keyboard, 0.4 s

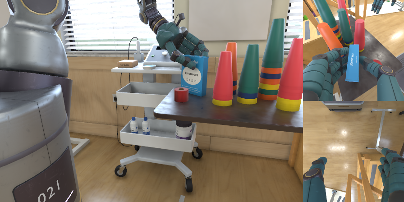R 373 199 310, 0 100 0, 30 0 95, 202, tips 0 -119 232, 37 116 235, 0 116 235, -37 116 235. L 189 151 945, 58 62 -53, -72 8 -69, 31, tips 0 34 232, 37 -27 234, 0 -26 235, -37 -25 234. Camera 1102, -1 33 95, 100 3 0

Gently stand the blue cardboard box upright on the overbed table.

L> f1 x15
